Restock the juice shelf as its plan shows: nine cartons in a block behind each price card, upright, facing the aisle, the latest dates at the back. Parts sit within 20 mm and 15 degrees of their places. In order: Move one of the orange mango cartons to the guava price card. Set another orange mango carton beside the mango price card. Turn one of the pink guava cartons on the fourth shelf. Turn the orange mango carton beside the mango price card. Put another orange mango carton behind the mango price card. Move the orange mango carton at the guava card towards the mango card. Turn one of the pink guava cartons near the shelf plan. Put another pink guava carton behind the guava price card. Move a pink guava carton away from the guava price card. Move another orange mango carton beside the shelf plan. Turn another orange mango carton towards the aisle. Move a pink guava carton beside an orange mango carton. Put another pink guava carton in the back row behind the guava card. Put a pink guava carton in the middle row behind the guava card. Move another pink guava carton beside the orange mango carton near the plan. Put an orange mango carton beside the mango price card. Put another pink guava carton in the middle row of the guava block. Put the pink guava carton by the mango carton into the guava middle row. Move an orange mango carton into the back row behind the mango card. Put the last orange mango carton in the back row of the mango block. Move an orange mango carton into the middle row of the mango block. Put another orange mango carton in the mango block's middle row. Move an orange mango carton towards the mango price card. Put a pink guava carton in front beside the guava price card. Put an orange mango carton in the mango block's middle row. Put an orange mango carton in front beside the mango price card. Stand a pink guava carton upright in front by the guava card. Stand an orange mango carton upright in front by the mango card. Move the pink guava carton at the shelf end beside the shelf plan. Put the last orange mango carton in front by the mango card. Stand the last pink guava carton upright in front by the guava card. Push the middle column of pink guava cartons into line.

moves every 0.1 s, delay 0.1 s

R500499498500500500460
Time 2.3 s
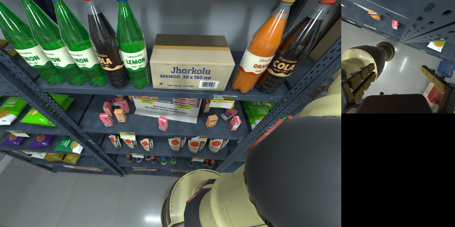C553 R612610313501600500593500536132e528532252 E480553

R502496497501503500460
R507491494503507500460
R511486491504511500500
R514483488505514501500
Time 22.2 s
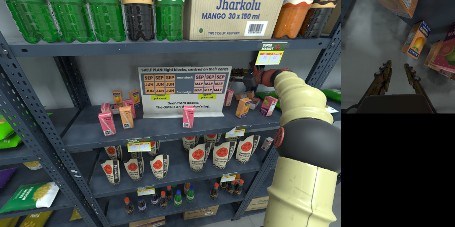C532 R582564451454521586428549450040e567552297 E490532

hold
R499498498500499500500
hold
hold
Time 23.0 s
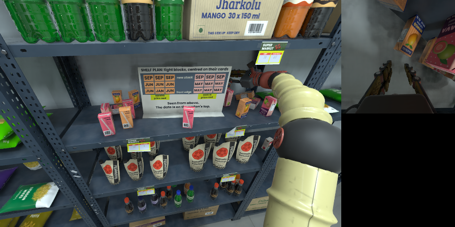C532 R577564447451519585430549448040e565552295 E490532

R480497475
R488500486
hold
hold
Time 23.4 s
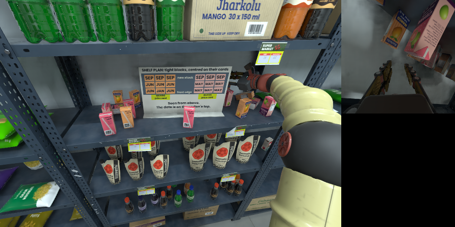C532 R572564440451519585430549449040e560547287 E490532

hold
hold
hold
hold
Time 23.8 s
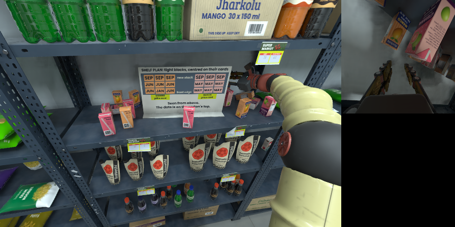C532 R572564440451519585430549448040e560547287 E490532

hold
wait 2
R502498485
R507499470501501500500
R510499458
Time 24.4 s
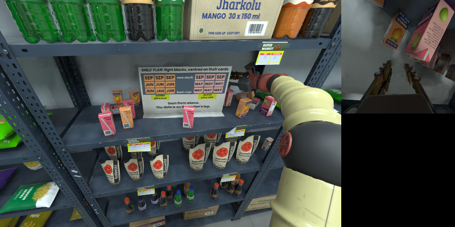C532 R572564438451519585430549448040e560546284 E490532

R512501453501501500500
R512501452501501499500
R511500453
R507497457
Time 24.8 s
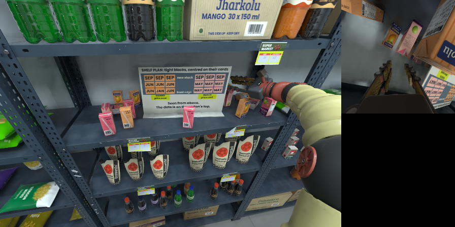C532 R577565419453517586429550451040e556542270 E490532

R502496463
R493495468499500500500
R483494471
R474492474
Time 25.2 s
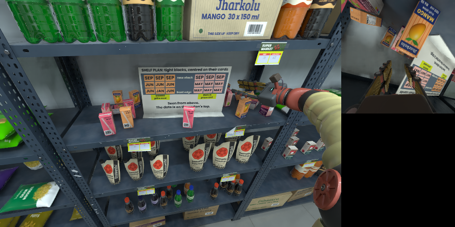C532 R578564403453517587428550451040e549540259 E490532

R467491478
R459492483499499500500
R453492487499498500500
R451492490499498500500
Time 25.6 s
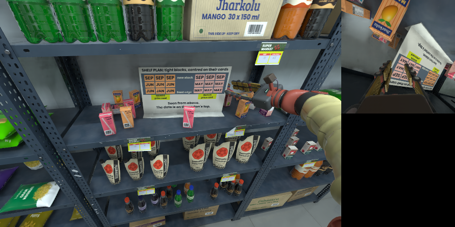C532 R565561394453518587428550451040e541538247 E490532

R452492493499498500500
R458492495
R468494496499499500500
R483496497
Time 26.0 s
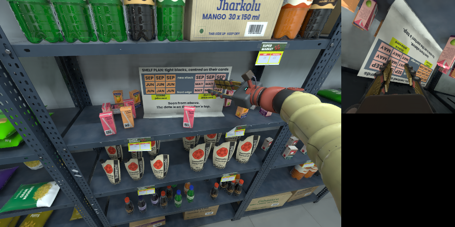C532 R545558391452518586429549449040e537539237 E490532

hold
hold
hold
hold
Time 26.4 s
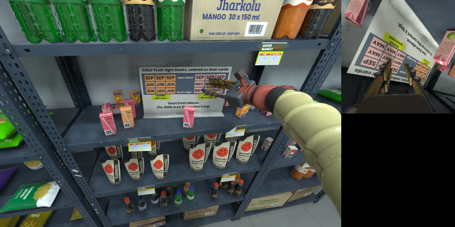C532 R540558391451519585430549449040e536539234 E490532

hold
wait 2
R502499500
hold
hold
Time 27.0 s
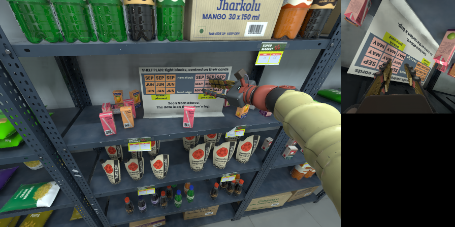C532 R540558391451519585430549449040e536539235 E490532

hold
R515500499500499500500
R531503500500498501500
R543506502500498502500
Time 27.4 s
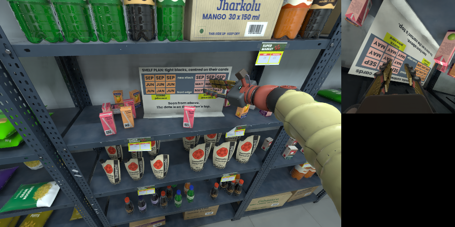C532 R543558391451519585430549448040e537539236 E490532

R549507504499497502500
R551506507499496502500
R550506511500496503500
R543507517500496503500
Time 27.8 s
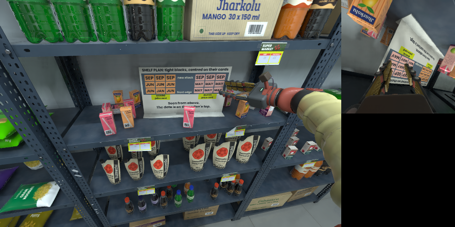C532 R562561393446519582431547444040e543538249 E490532

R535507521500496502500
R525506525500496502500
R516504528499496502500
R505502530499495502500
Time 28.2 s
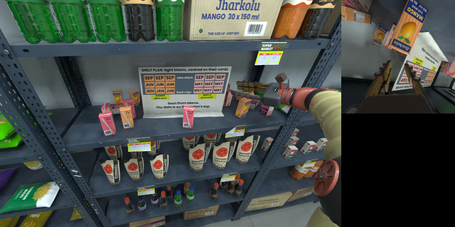C532 R578565402440518578434543439040e555541266 E490532

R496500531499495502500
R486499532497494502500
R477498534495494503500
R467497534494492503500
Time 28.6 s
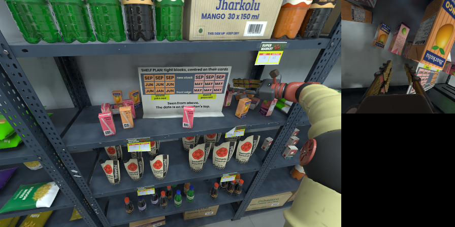C532 R577566416433519572438539432040e564546280 E490532

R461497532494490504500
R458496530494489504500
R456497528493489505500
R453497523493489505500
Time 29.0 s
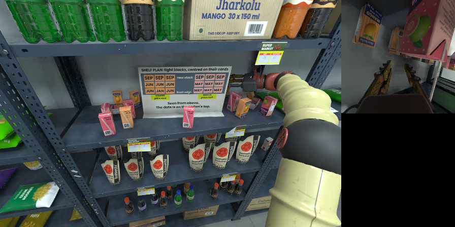C532 R562566431422522559448529420040e567553297 E490532

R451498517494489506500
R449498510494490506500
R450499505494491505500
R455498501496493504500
